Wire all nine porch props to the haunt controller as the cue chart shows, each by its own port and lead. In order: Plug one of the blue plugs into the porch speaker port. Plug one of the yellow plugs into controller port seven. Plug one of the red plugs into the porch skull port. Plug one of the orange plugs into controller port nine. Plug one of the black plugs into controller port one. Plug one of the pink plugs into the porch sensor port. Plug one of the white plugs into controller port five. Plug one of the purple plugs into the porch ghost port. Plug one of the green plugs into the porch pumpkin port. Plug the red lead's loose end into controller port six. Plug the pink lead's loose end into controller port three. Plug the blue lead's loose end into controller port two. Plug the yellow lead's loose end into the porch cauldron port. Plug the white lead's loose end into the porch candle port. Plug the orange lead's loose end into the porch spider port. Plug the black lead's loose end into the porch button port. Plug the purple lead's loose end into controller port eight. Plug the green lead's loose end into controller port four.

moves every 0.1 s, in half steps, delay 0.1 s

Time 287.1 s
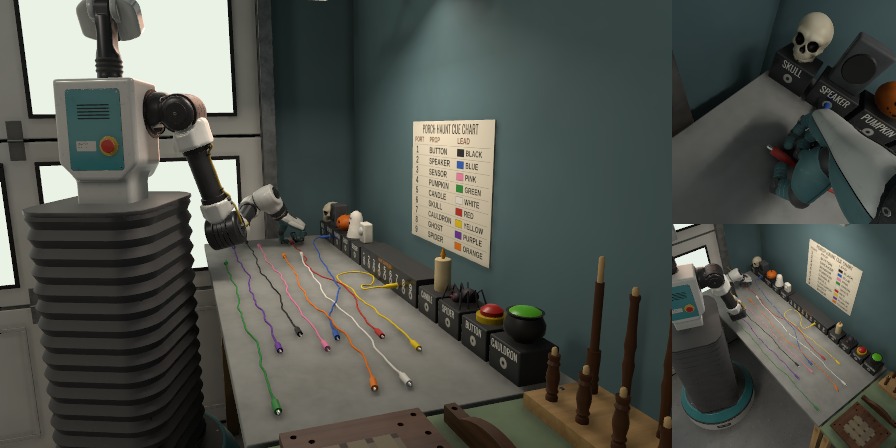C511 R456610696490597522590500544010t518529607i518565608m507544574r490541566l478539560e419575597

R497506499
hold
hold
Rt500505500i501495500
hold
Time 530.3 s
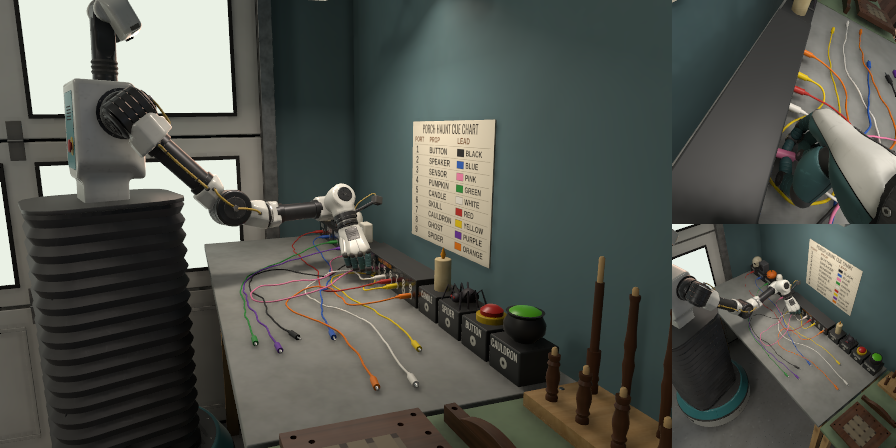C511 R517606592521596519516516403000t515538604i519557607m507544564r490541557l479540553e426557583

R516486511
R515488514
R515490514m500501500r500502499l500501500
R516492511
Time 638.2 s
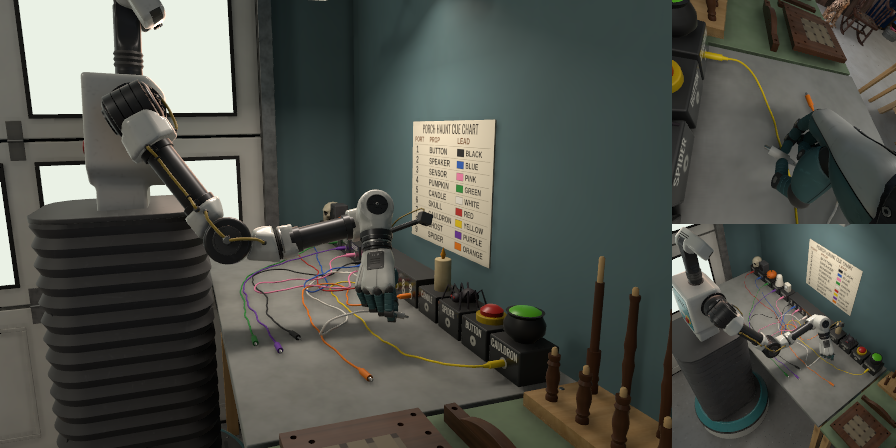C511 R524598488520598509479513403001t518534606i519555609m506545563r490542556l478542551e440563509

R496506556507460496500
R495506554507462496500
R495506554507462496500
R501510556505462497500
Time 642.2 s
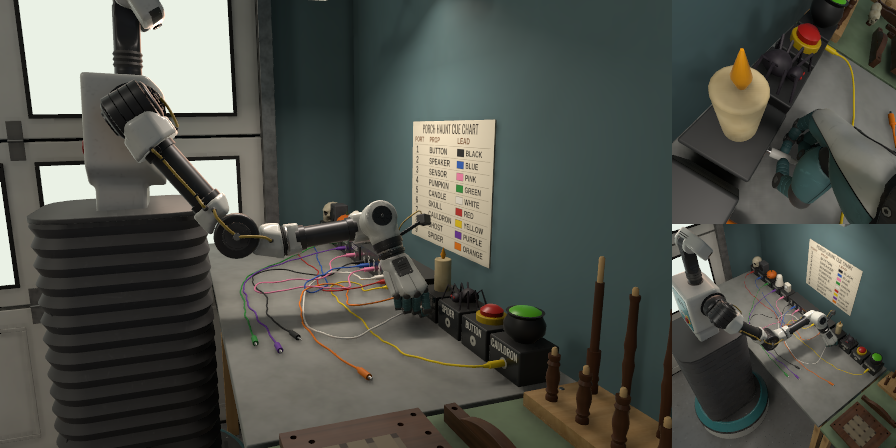C511 R539606512514595527536521409000t517534606i520555608m506545563r490543556l478542551e442562520

hold
hold
Rt504516491i503483487m500500501
Rt505522485i505477480
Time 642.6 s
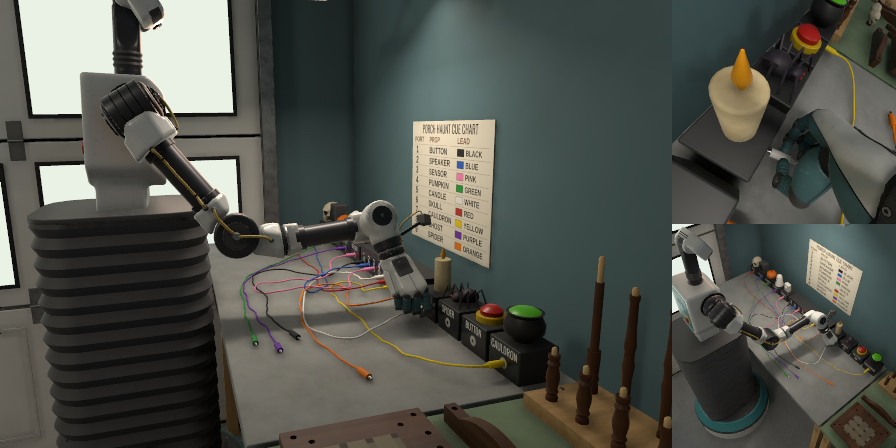C511 R539606512514595527536521409000t517534606i520555608m506545563r490543556l478542551e442562520

R507494508500508500500t505523485
R508492509500516500500t505525484i506475480
R512492512502520499500m500500499
R513492511502516499500t506524484
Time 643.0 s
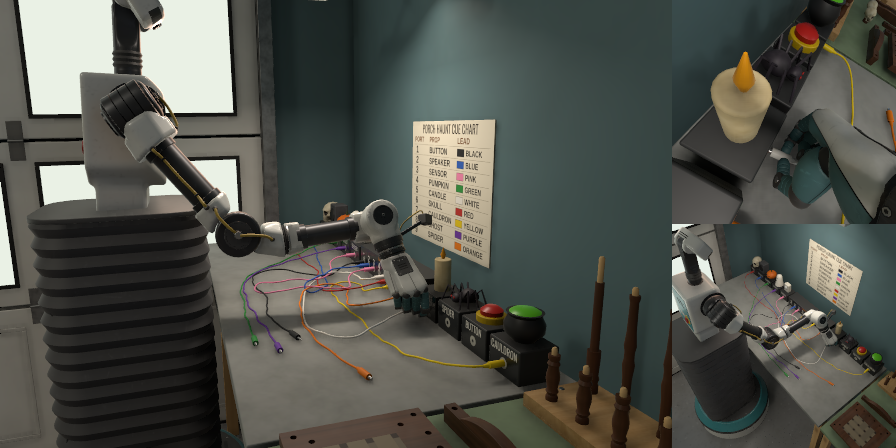C511 R540606513515595526532521408000t517535606i519554608m506545563r490543556l478542551e443561521

R512490509499510498500
R512488509499504498500
R512490509
R513492511
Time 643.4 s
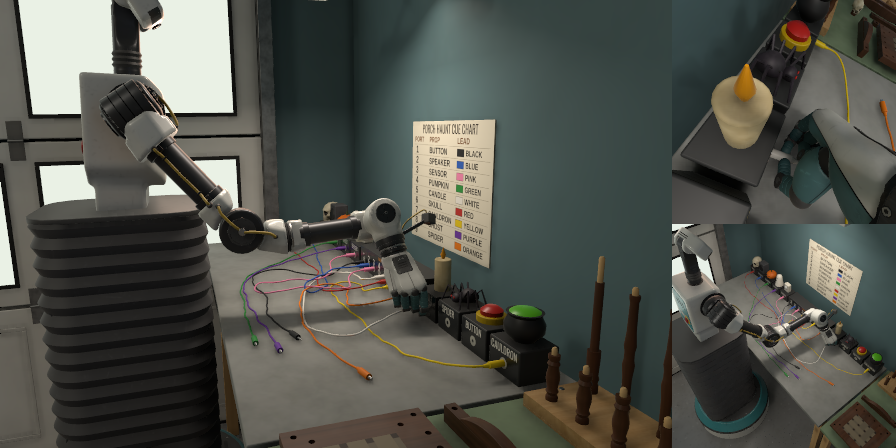C511 R540606513517595525525520405000t515535606i519555608m506545562r490543556l478542551e445560523

R513496511
R514496508t506524483i506475480
R515494505
R516492504
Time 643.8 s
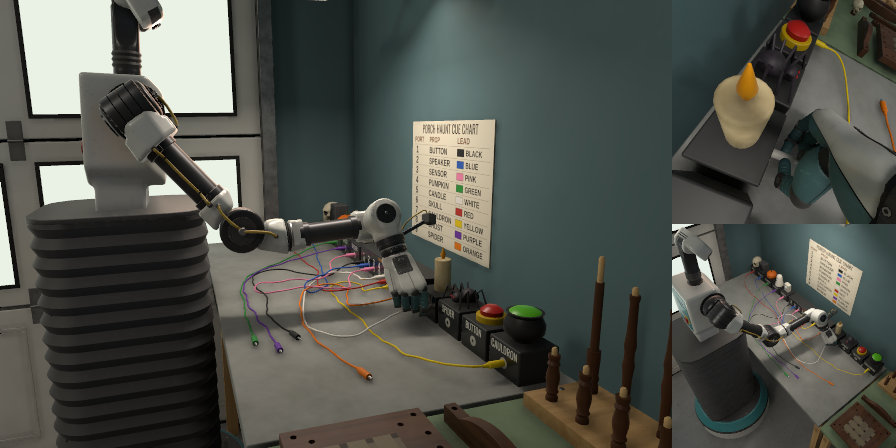C511 R540606514517595525525520405000t515535606i519555608m506545562r490543556l478542551e445559523

R516492507
R513490511
hold
hold
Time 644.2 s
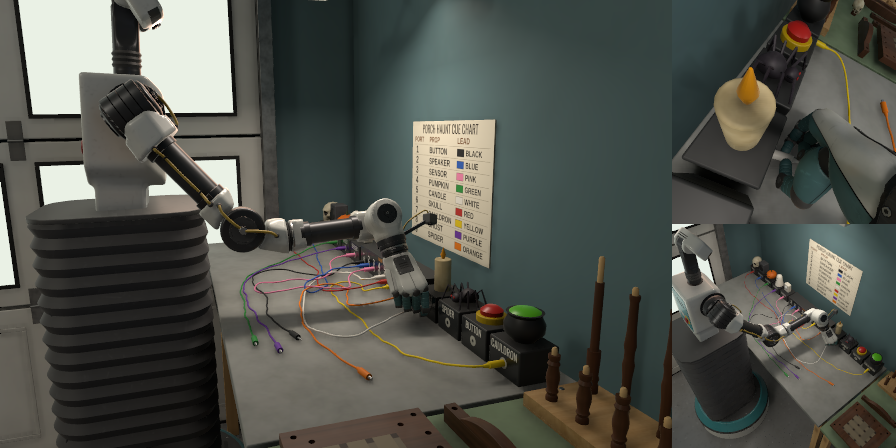C511 R541606513517595525525520405000t514536606i519555609m506545562r490543556l478542551e446559523

R513492511
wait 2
R512492512501506497500
R511494514501512497500
R509494515502518499500
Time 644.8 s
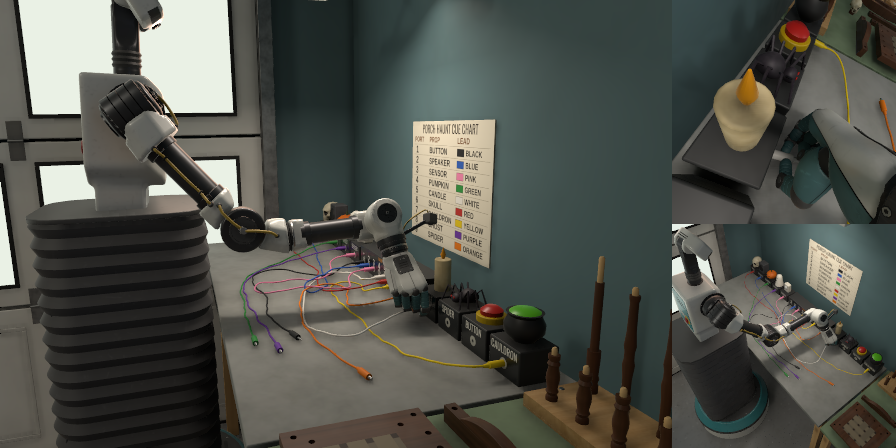C511 R541606513518595524522520405000t514536606i519555609m506545562r490543556l478542551e446559523

R510494517502516499500
R509494515500512500500
R508492514500506500500
R508494514
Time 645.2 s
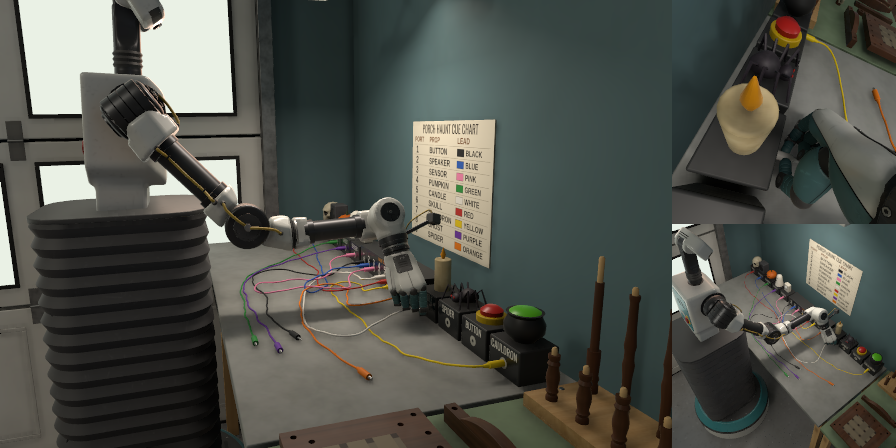C511 R541606514520595523513520403000t514536606i519555609m506545562r490543556l478542551e447558526

R510496513
R509496511501500497500
R509494511
hold
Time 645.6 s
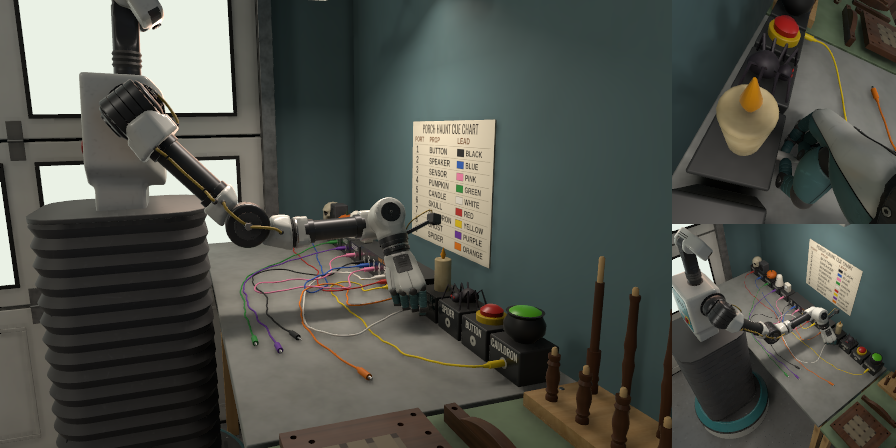C511 R541606515521595523512521403000t514536606i519555609m506545562r490543556l478542551e448557526

hold
R506496506500492500500t503513493i503485491
R502496503500486500500t501500500i500499500
R499496498501484497500t500498500i500502500
R496498498501486497500t500496500i499503500
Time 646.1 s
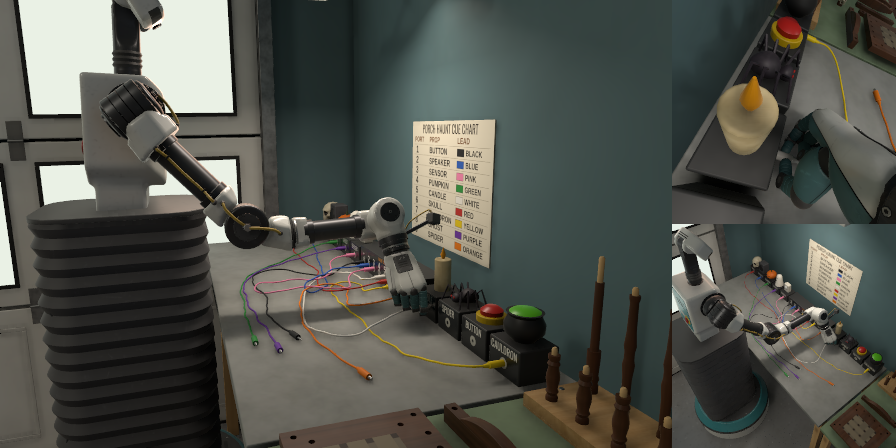C511 R541606514520595523516521403000t514536606i518556609m506545562r490543556l478542551e447558525

R493500497500490500500t501491501i499509499m500499503r500499502l500499501
R493496497500494500500t503492501i499509498m500499507r500500504l501497503
R488486496500496500500t503498500i500505499m500499508r500499504l501498505
R484474496t502502500i500500499m500500506r500497504
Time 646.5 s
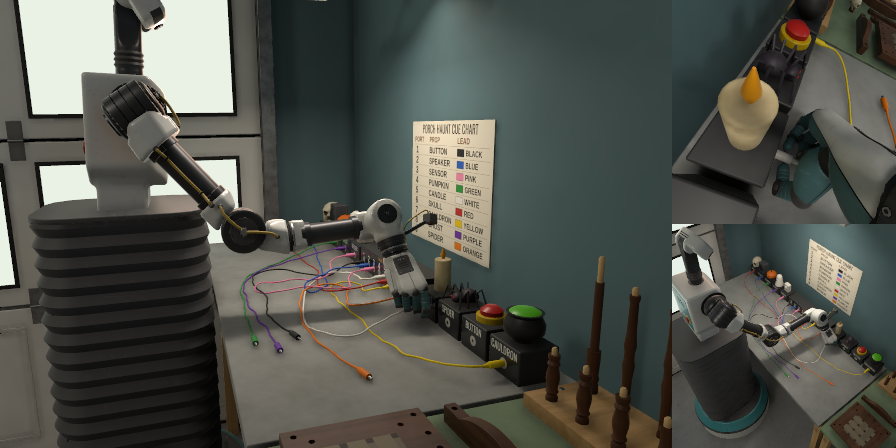C511 R541606514519595525523521405012t515527607i517565608m506544566r490542558l478540552e445560523

R475468494i500498500m500500505r500498504l500500502
R470470492t501502500r500499505l500500502
R455474487
R445474486l500500502
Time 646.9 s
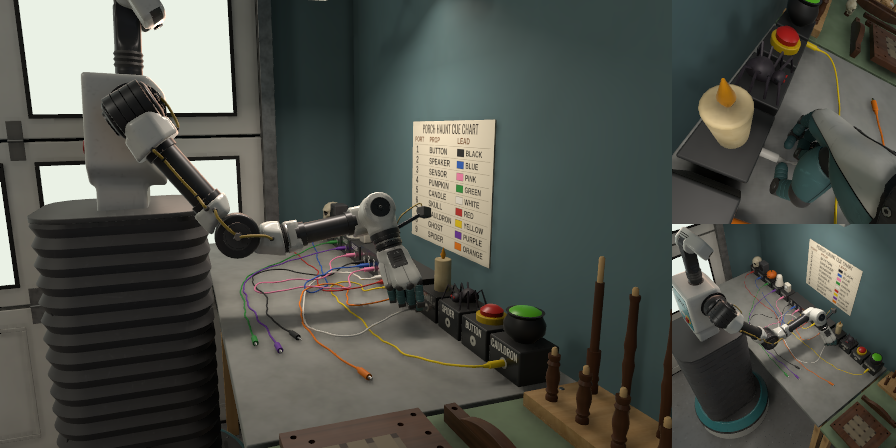C511 R537601512519595525524521405010t517529607i518564608m506543573r490540564l479539556e442562521

R445480486
R459484490l500500502
R476490496
hold
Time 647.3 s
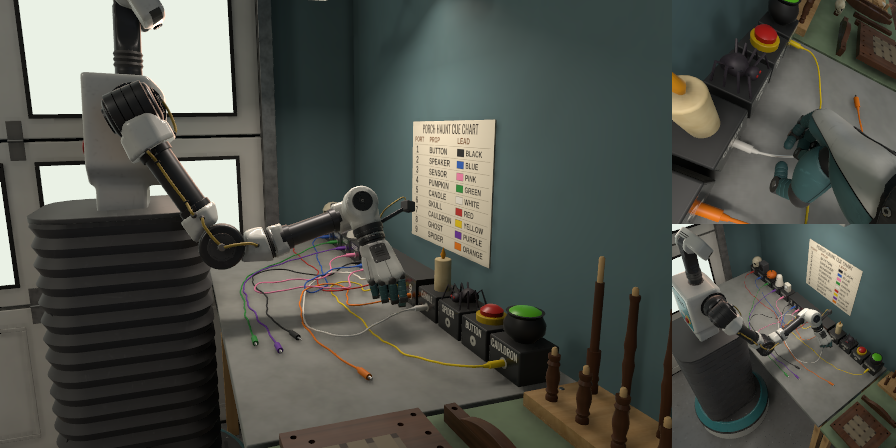C511 R528598510519595525524521405009t518530607i518564608m506543574r490540566l478539559e434567517

hold
hold
R491498482498508501500t500498500i500502500
R484498461496518500500
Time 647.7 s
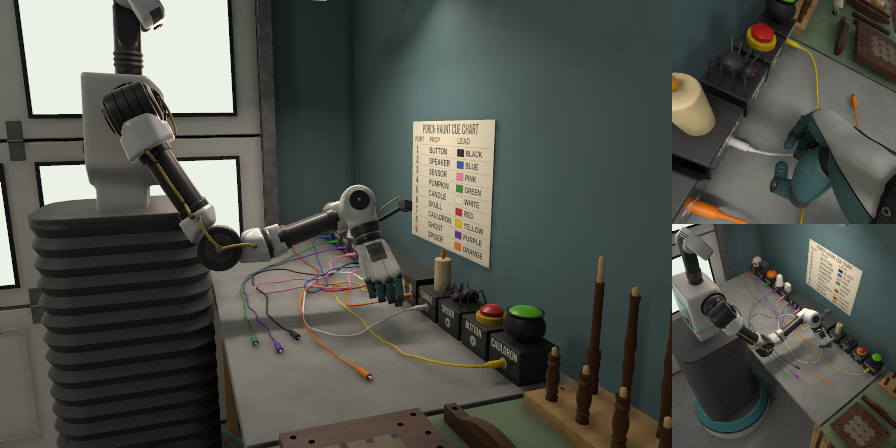C511 R527598510519595525524521405009t518530607i518564608m506543574r490540566l478539560e433567516

R475500438494528501500
R471502429491534501500
R471502420489538502500
R470502418489538502500
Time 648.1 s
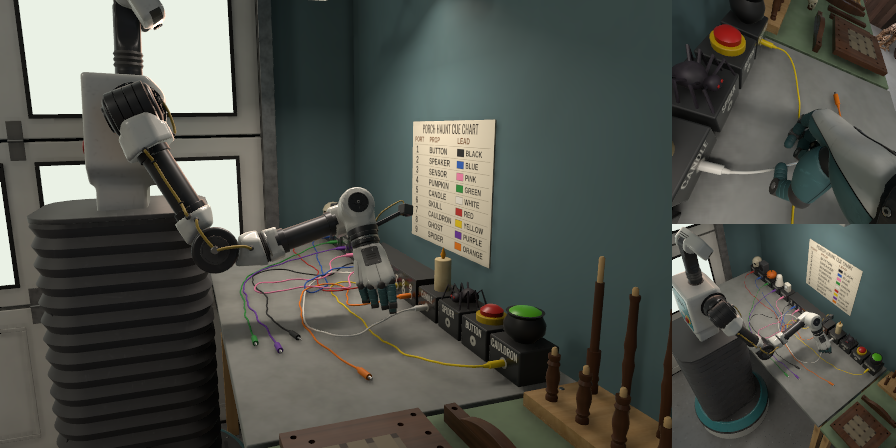C511 R523598499521596519508518402011t517528607i518566608m506543574r490540566l478539560e432568511

R471502420490538503500
R470502422492538502500
R470502422491538501500
R470502422489538502500
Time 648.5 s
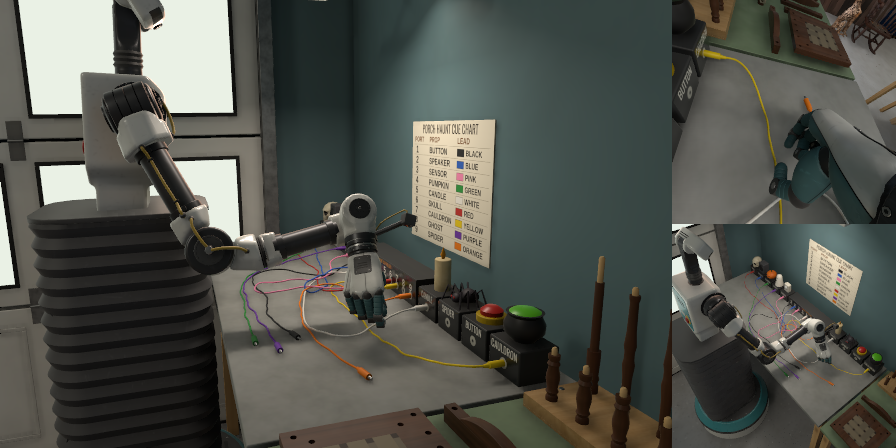C511 R518599483523597507482511402011t517528607i518566608m506543574r490540566l478539560e432566502

R469504421490538503500
R472502421490538503500
R473502423491538501500
R473500428491534501500
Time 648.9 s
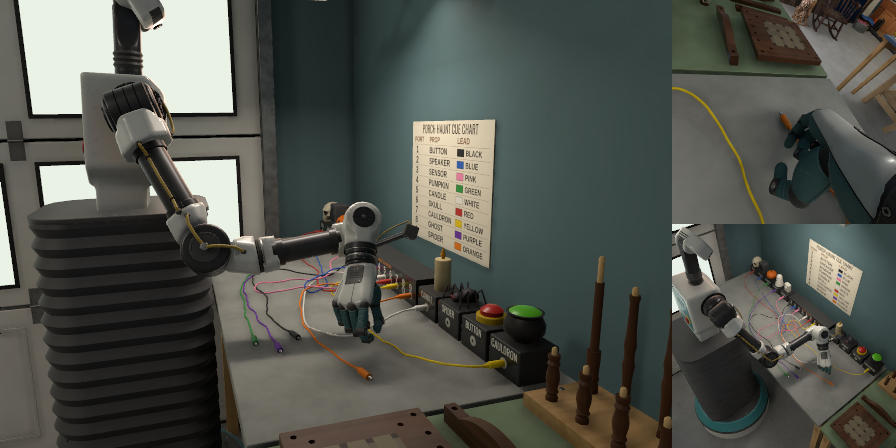C511 R513601466522597495458505410011t517528607i518566608m506543574r490540566l478539560e433564495

R477500442494528501500
R483500456494520501500
R491498477
R496496493498504501500
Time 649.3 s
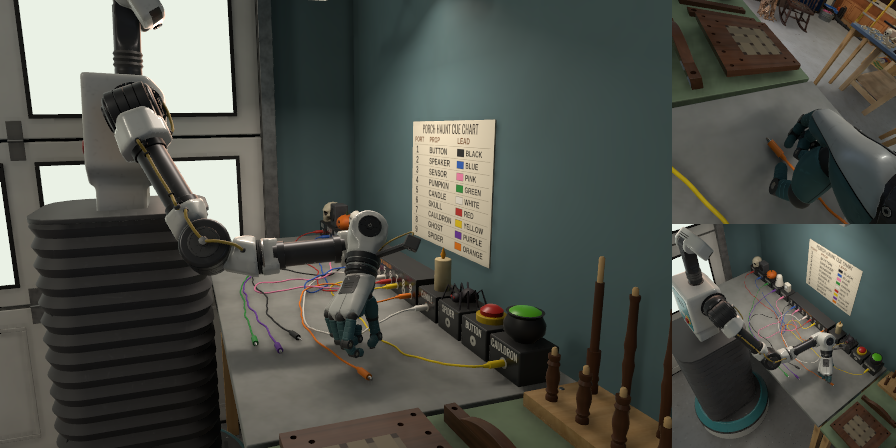C511 R509602455520597487442501419011t517528607i518566608m506543574r490540566l478539560e434561489

hold
hold
hold
R494508494
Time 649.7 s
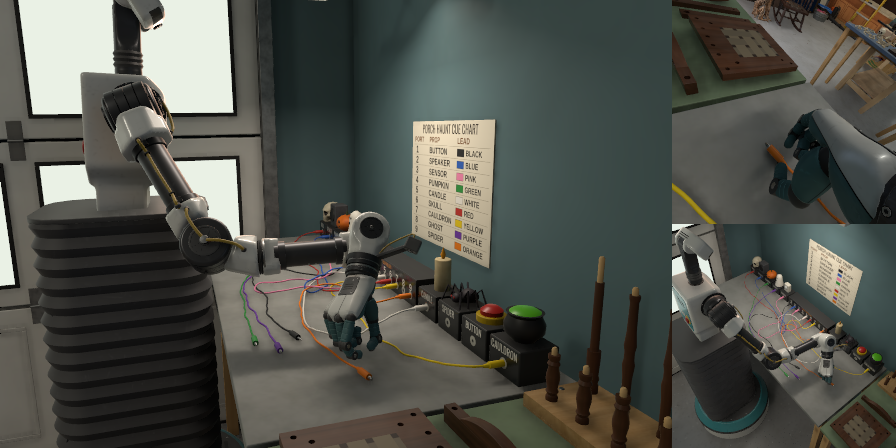C511 R508602453519597485439500421011t517528607i518566608m506543574r490540566l478539560e435560489

R492520486
R491526485
R493524488
R495522496
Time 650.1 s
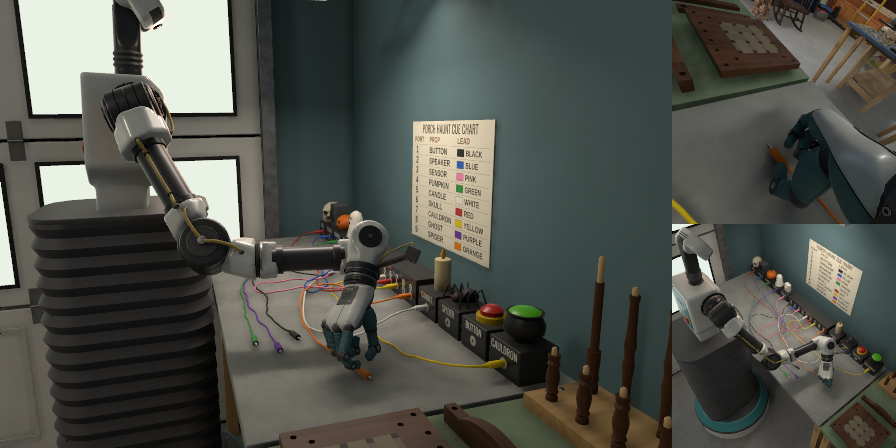C511 R507606450519597485439500421011t517528607i518566608m506543574r490540566l478539560e434561489

R497520499
R499516503
R498512501
hold
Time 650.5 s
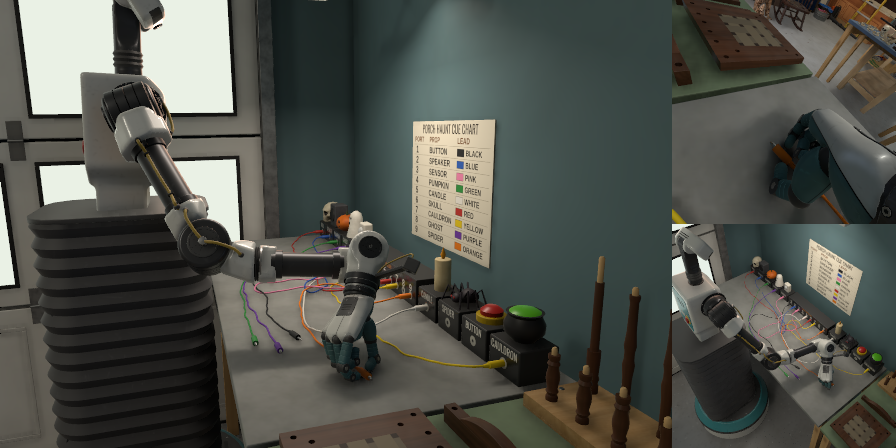C511 R507610450519597485439500421011t517528607i518566608m506543574r490540566l478539560e434561490

hold
Rt500505500i500495500
hold
Ri500495500
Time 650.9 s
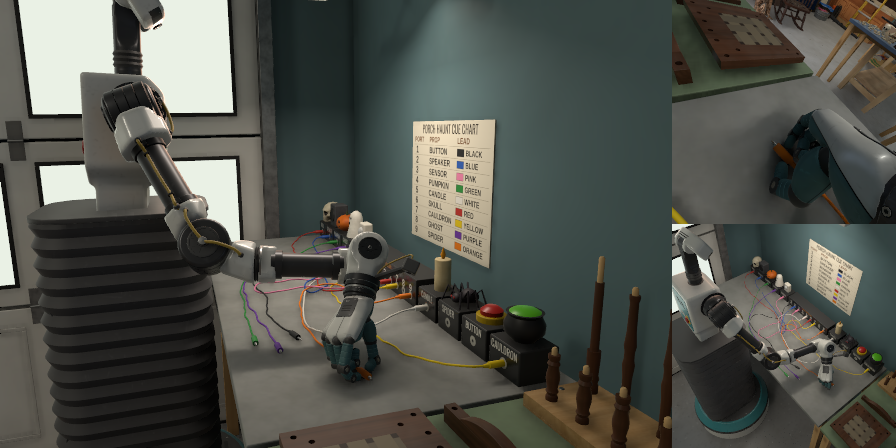C511 R507610450519597485439500421008t518531606i518564608m506543574r490540566l478539560e434561490

Ri501495500
Ri501495500
Rt500499500i500499500
Rt500502499i500497498m500500499r500500499l501500499
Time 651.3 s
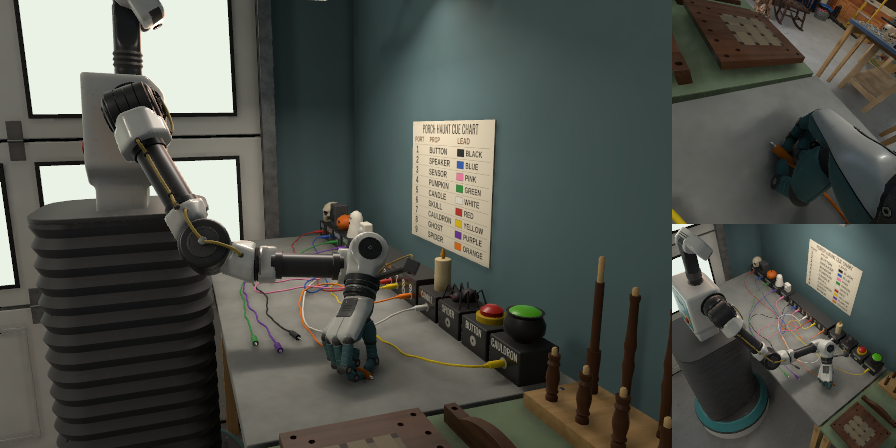C511 R507610450519597485439500421003t518533606i519559608m506543574r490540566l478539560e434561490

Rt501506497i501494496m500500497r500500497l501500497
Rt501510495i502491495
Rm500500497r500500497l501500497
Rt501508497i501492497m500500497r500500497
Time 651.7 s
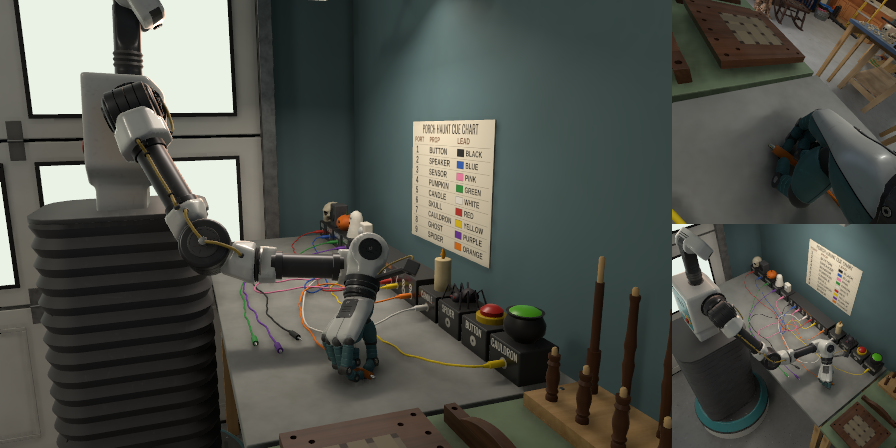C511 R507611450519597485439500421000t518535604i519557606m506543571r490540563l479539557e434561490

Rt501506499i501494498m500500497r500500497l501501498
Rt501505499m500500497r500500497l500500498
Rt501506498m500500497r500500497l500500498
R498494501t502508496i501492496m500500497l500500498
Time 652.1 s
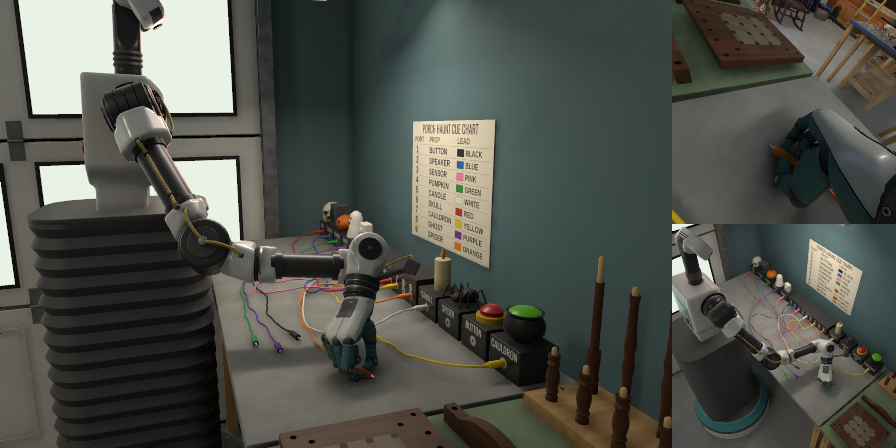C511 R507611450519597485439500421000t517535605i519557607m506543567r491540560l479539554e434561490

R498486501t502509496i501490495m500500497r500501498l500501498
R498476501t502508497i501492496m500501498
R498468501t501504499i501496498m500501498r499501499l500501499
R498462501t501503499m500501499r499501499l500501499
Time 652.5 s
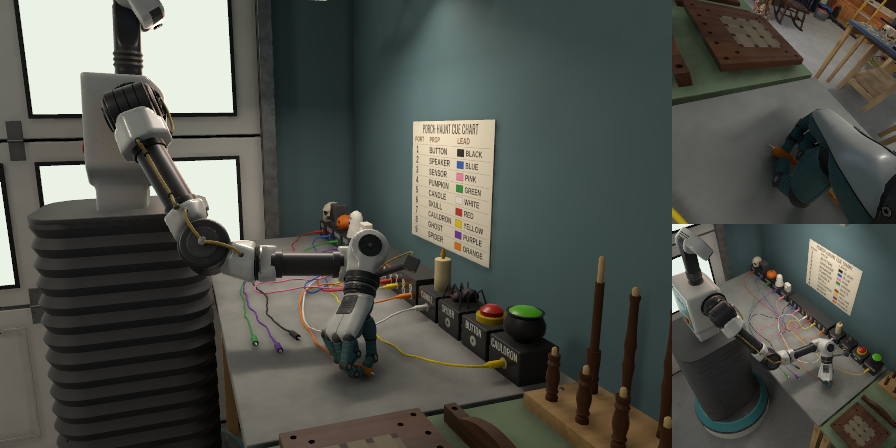C511 R507608450519597485439500421000t518535605i519557607m506544564r491541557l479540552e434561489

R498454501
R498452501i500496498r500501499l500501499
R498456501r500502499
R498470501
